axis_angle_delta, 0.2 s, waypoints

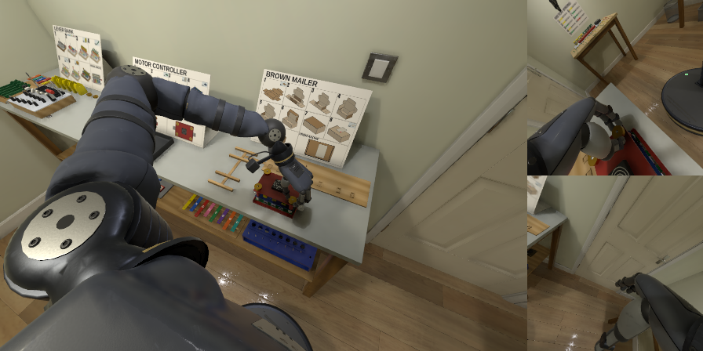R 357 -452 331, 0 0 -100, 100 0 0, 96, tips 15 -12 123, 21 106 124, 4 106 125, -13 107 122, -28 104 102. L 433 190 92, 0 3 -100, -1 100 3, 16, tips 16 -32 124, 24 -63 125, 6 -63 125, -10 -43 56, -22 -42 51. Base. Head 38 50. Camera 110 48 618, 50 40 -77, 62 -78 0

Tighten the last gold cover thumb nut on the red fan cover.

right position: 0.0 0.0 0.0
left position: 0.1 -0.1 0.1; rotation: 0.00 0.00 -1.00 25.5; gripper: 0.1; thumb: 0.1 -2.8 -1.2; index: -0.3 1.5 -0.5; middle: 0.0 1.4 -0.6; ring: 0.0 -0.1 0.0; little: 0.0 0.0 0.0
base: 0.0 0.0 0.0
head: -0.2 0.0
